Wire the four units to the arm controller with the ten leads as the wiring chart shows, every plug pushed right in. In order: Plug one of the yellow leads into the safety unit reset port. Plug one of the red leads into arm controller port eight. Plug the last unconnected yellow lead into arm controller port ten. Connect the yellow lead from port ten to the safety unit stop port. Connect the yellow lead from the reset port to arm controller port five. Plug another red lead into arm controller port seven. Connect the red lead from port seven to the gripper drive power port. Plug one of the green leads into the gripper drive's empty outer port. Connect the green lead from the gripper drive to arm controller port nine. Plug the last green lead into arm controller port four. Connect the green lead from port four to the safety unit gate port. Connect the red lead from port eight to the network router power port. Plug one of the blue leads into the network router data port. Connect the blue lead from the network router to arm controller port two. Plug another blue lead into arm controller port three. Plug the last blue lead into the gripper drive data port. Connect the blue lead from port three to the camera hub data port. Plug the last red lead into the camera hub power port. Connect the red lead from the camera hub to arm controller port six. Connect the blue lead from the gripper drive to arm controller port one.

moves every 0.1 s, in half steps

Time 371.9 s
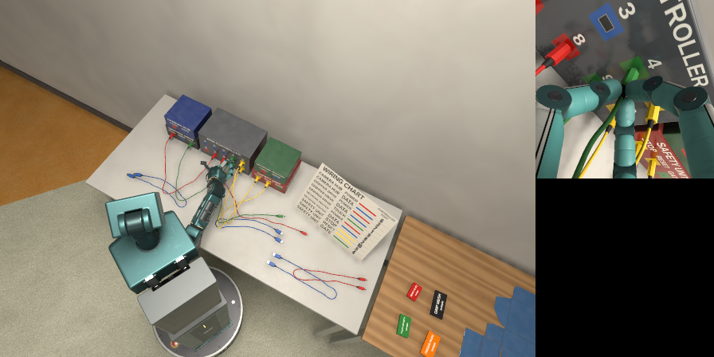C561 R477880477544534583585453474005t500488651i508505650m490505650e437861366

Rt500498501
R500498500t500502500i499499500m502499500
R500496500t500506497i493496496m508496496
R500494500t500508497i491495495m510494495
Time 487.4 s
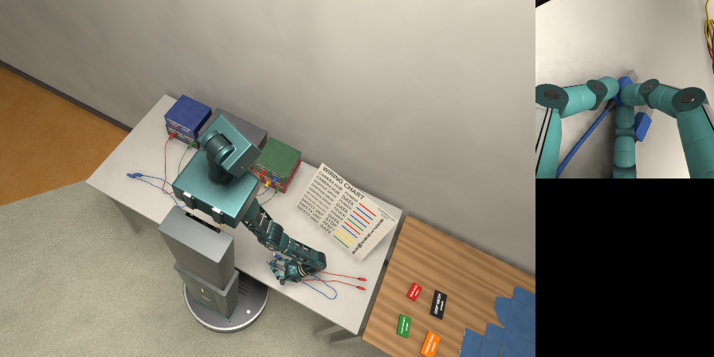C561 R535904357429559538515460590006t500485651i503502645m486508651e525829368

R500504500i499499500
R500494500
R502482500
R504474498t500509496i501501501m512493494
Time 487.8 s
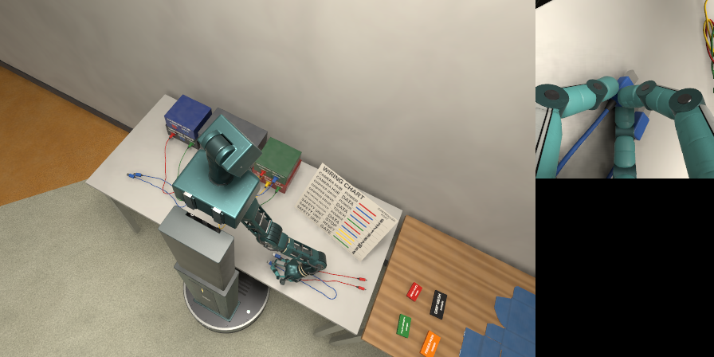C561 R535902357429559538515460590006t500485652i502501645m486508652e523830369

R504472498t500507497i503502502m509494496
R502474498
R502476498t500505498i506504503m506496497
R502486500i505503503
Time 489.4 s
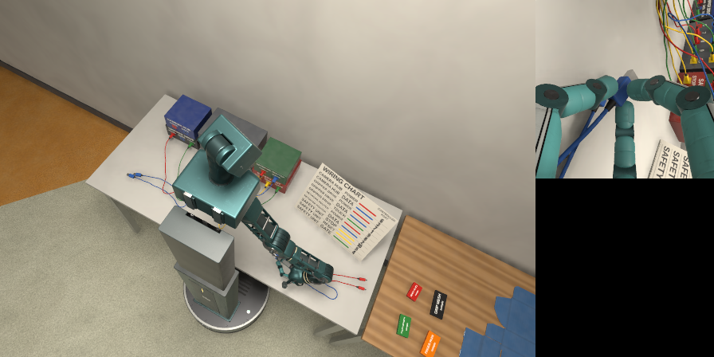C561 R542892360438544565532438572013t500484652i510506650m485508652e530825361

R518486514528524493500
R516486516526526493500
R516486516524526493500
R516488518524528491500
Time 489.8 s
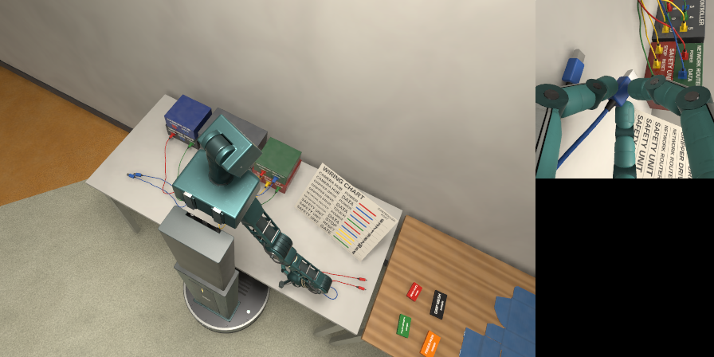C561 R546889364454533583540424552013t500484652i511506650m485508652e531822354

R518490518524528489500
R518490518522528490500
R520488516520530490500
R518490516520530490500
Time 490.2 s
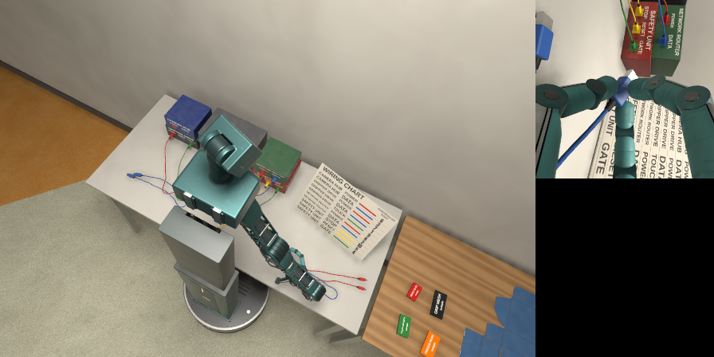C561 R550887367473522594542415532013t500484652i511506650m485508652e528822351

R518490516520530490500
R518490516518532490500
R520488514518532490500
R520488512518532490500
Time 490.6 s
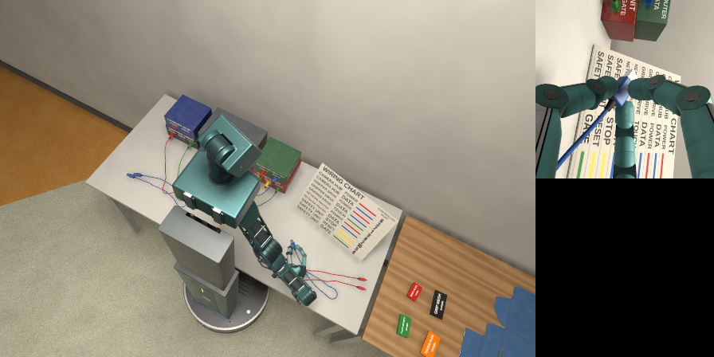C561 R556883371500508600540409508013t500484652i511506650m485508652e522826351

R520486510518532490500
R518482508516532490500
R516480506516532490500
R516476506518532490500
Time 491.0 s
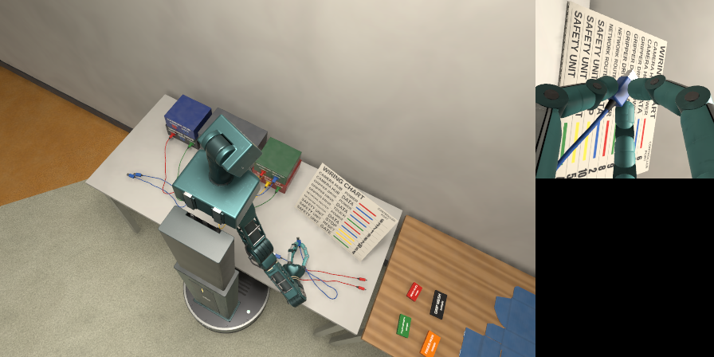C561 R561879373524495597532406488013t500484652i511506650m485508652e514830354

R516472504518532490500t500505498i498499499m507496497
R516470500518532490500t500504499i499500500m506497498
R514464498520532492500t500505498i498499499m507496497
R512460496520532492500i498499499m508495496
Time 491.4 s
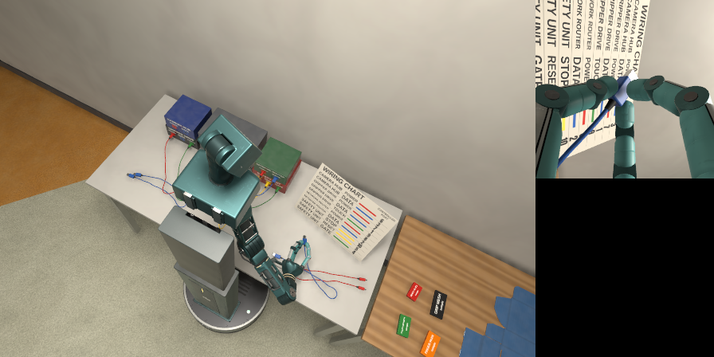C561 R565871372545480587520407468012t500484652i509505650m486508653e505834359

R510454494520530492500i499500499m507496497
R508448492522530492500i499499499m508495496
R504440490524530493500i501500500m506496497
R502434486524528493500i499500500m508495496
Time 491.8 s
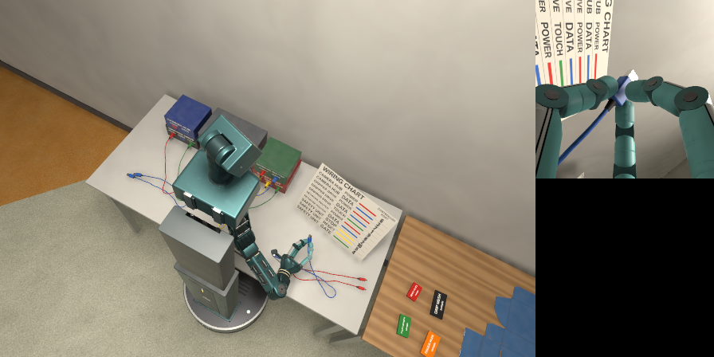C561 R567859370562465571506413451011t500484652i509505649m486508652e496838367

R500424484526526493500t500507497i498499499
R500414482528526493500m510494495
R498404480530522495500t500508496i497498498m511494494
R496400478530516497500
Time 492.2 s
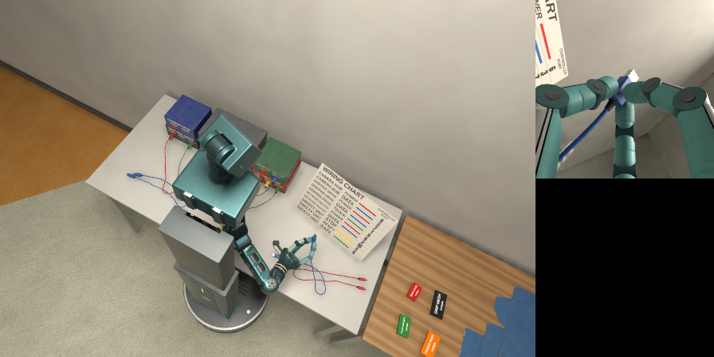C561 R567839365571451550494424435009t500484652i506504648m486508652e489839376

R496396480528510497500
R496396484526506499500
R498404488522502502500
R500416490518498502500
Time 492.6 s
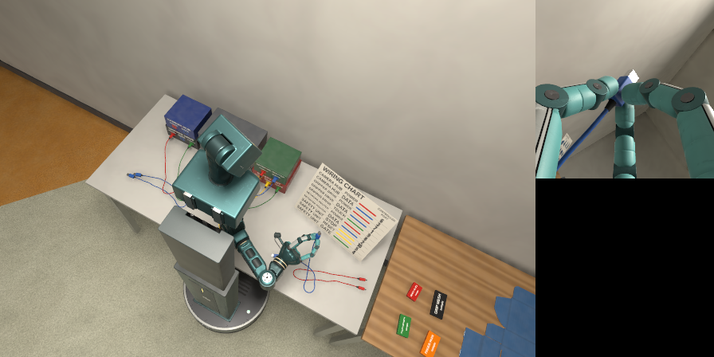C561 R566817362573444538492437423008t500484652i505503647m486508652e486839381

R504420494512494504500
R506422498510492504500
R506424502510490504500t500505498i503502502m507496497
R504424504508488506500t500506498i502501501m508495496
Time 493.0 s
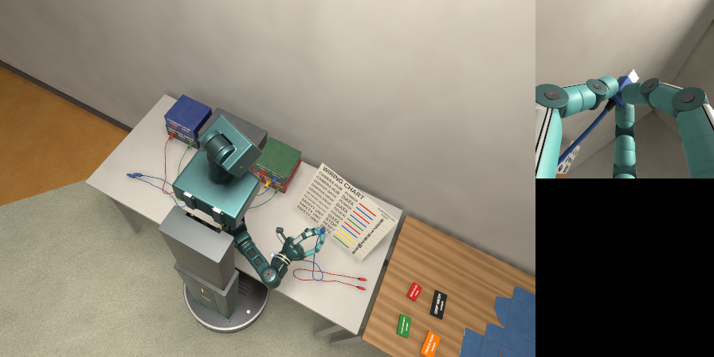C561 R567800361573444539500443418009t500484652i506504648m486508652e488839378

R502426508506486506500t500505498i503502502m507496497
R500426510506484504500t500505498m506496497
R494426512508480502500t500506497m507496496
R488428512508478500500t500505498m506496497
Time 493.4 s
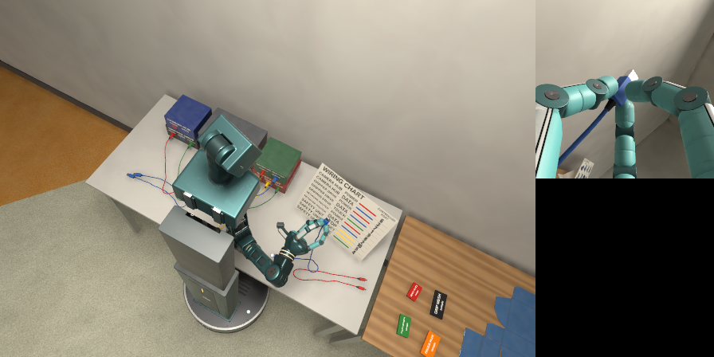C561 R566784364569444546513447416011t500484652i508505649m486508652e493838371

R484432510508476500500t500506497m507495496
R482432510508474498500i499499499m509495495
R484432510506474498500t500507497i497499499m510494495
R488432508504474500500t500508497i496498498
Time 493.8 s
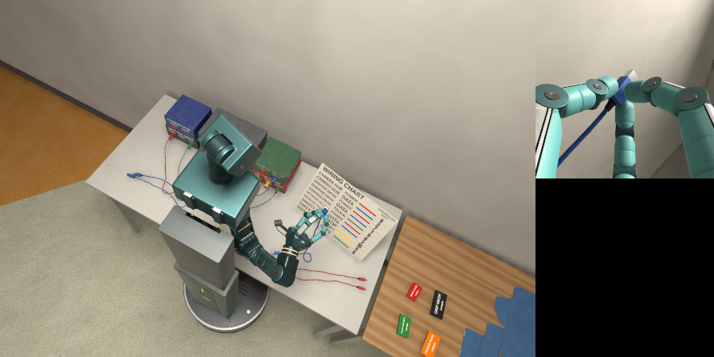C561 R562769366560442555529451418010t500484652i507504648m486508652e500836362

R492430510502474502500t500508496
R496430512498476504500m510494495
R500428516494476504500m510493494
R504426518492476504500
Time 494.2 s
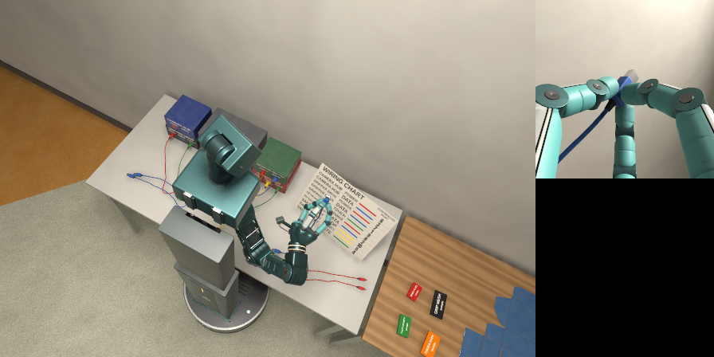C561 R562754370550446567545450426008t500484652i505503647m486508652e512829350

R506428520492476504500
R508432518494478502500
R506448512498482502500
R502466508500488502500t500505498i503502502m507496497
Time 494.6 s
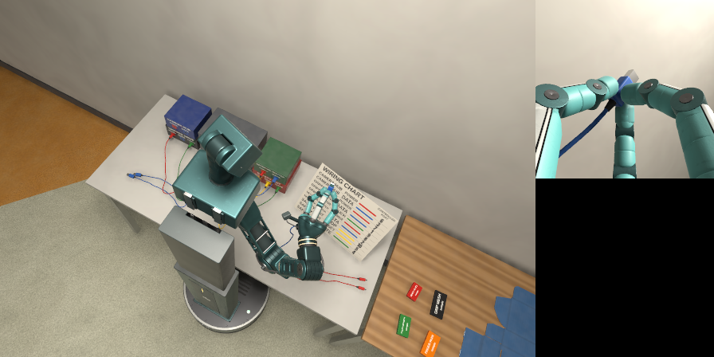C561 R563741373541450576557449436008t500484652i505503647m486508652e525819341

R500482504502494500500t500503499i506504503m504497498
Rm504497498
Rm504497498
Rm504497498
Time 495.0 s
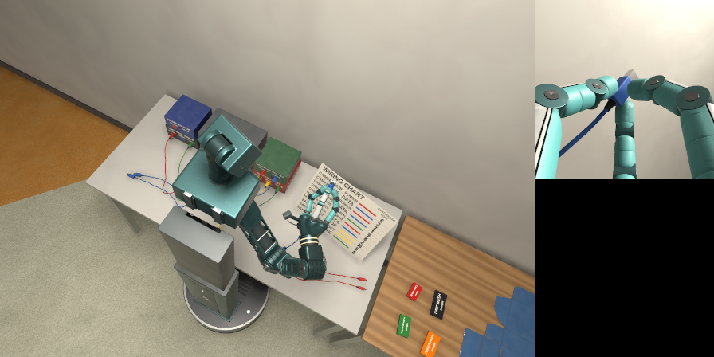C561 R563740374539449576558449436013t500484652i510506650m486508652e527818341

hold
hold
hold
hold
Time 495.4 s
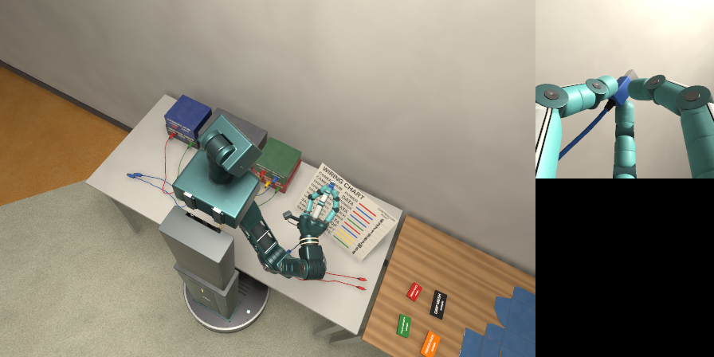C561 R563740373539449576558449436013t500484652i511506650m486508652e527818341

hold
hold
hold
hold
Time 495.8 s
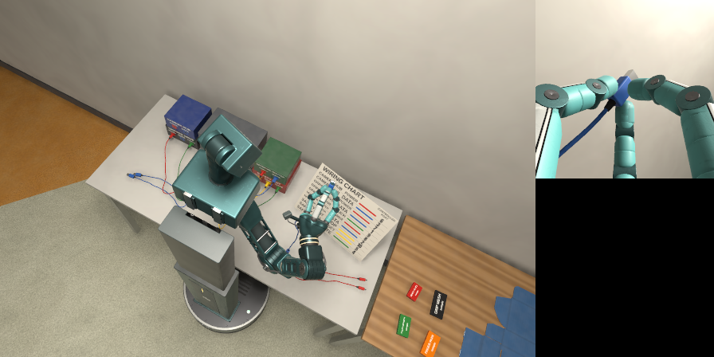C561 R563740373539449576558449436013t500484652i511506650m486508652e527818341

hold
hold
hold
hold
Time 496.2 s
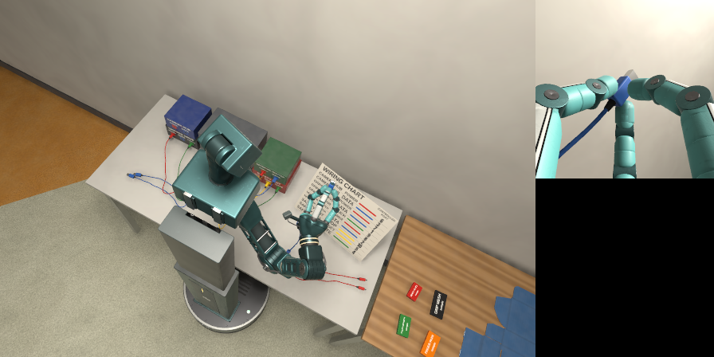C561 R563740373539449576558449436013t500484652i511506650m486508652e527818341

hold
hold
R500494504496496500500
R502488510492494500500
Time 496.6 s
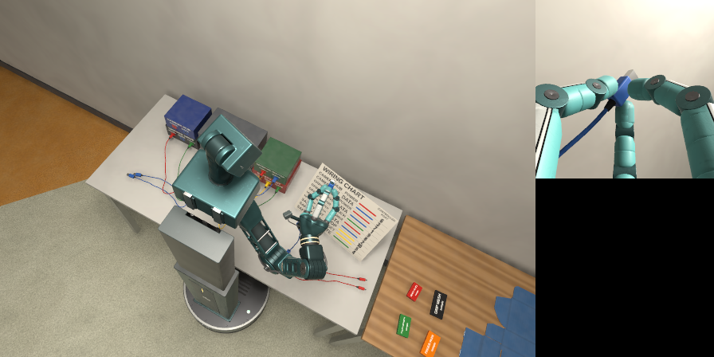C561 R563739374538450578559448438013t500484652i511506650m486508652e528817340

R502484514490492500500
R502480516490492500500
R502470522488490500500
R503462528486488500500
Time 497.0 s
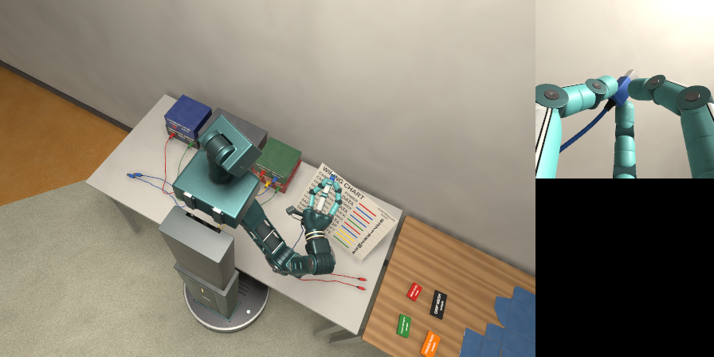C561 R563734378532458585563443447013t500484652i511506650m486508652e535810338

R501458532488488500500
R499454532492490500500
R497452532498494500500
R497452532500496502500
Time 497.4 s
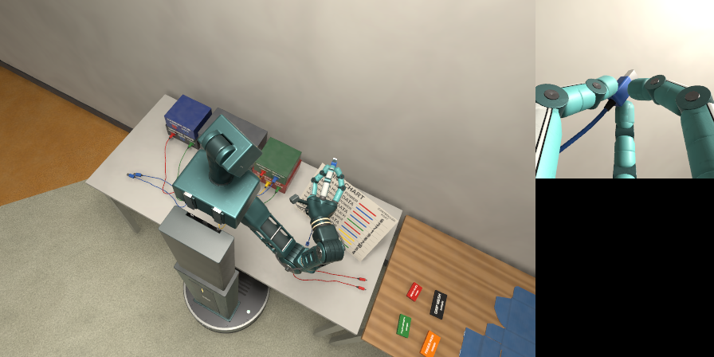C561 R563724386527462588566441454013t500484652i511506650m486508652e544800337

R495454534502496502500
R493454534504496502500
R493456536508498504500
R491458538508498504500
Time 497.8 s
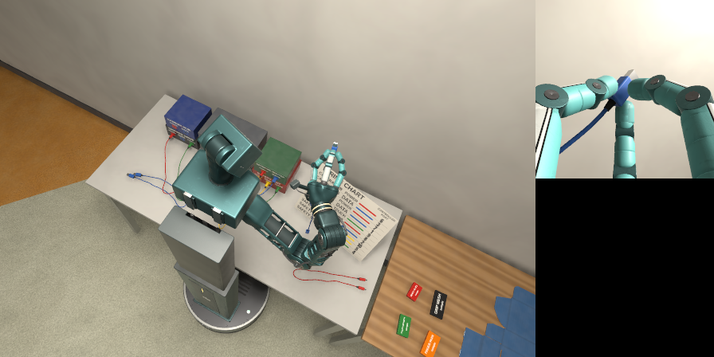C561 R562714393526459588569444454013t500484652i511506650m486508652e550793339

R489460540508498504500
R485460544508496504500
R479458556508494506500
R472456573506494508500m504496498
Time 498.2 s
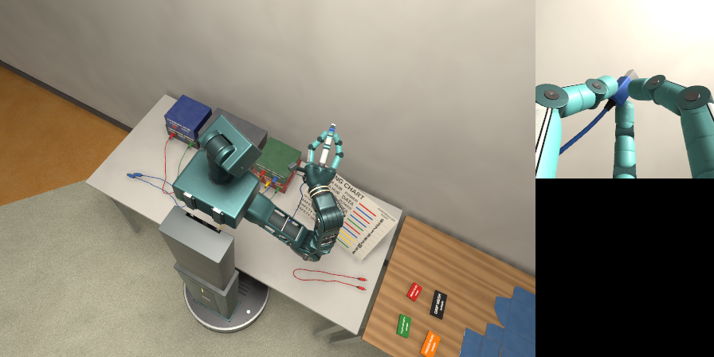C561 R558705404525456586573450453013t500484652i511506650m486508652e556788345

R462462587502492510500m504496498
R456468593498488510500t500505498i499500500m504496498
R452476595492486510500i498499499m505495497
R448484593488486508500t500506497i497498498m507495496
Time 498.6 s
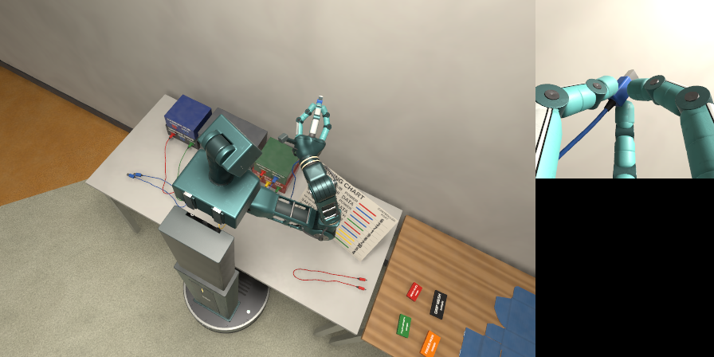C561 R548699425520461590580454462013t500484652i510506650m486508652e566778360

R444488591486488508500t500507497i497498498m508494496
R440490589484488508500t500508496i496498498m509493495
R436490587482488508500t500508496m510493495
R434490587482488508500m510493495
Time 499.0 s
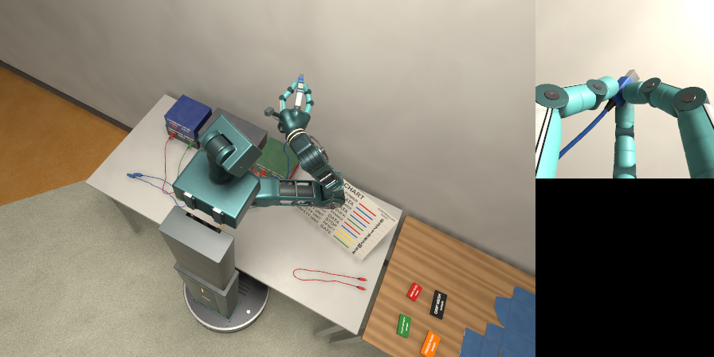C561 R536697442515471595585455473009t500485652i506504648m486508652e571765384

R430488584484488510500m510493495
R426484578484488512500m510493495
R420482572486488512500m510493495
R415480566486486514500m510493495
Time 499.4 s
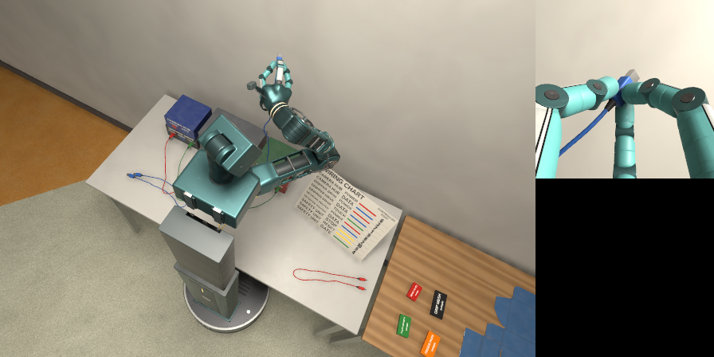C561 R518694461507485599591462488009t500485652i506503648m486508652e565752415

R411480560488484516500m510493495
R409482556490482518500m510493495
R409486554490478518500m510493495
R405490550490474518500t500505498i502501501m507495496
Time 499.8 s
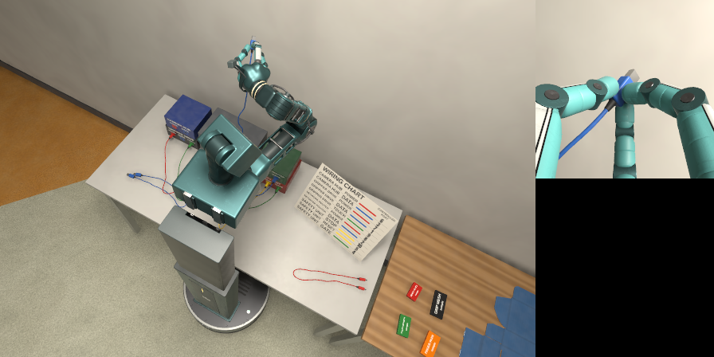C561 R498690474493493600596474505009t500485652i506503648m486508652e546745442

R405496548492472518500t500503499i505503503m504496498
R405502546494470518500m504496498
R403508544494470518500m504496498
R403514542494468518500m504496498
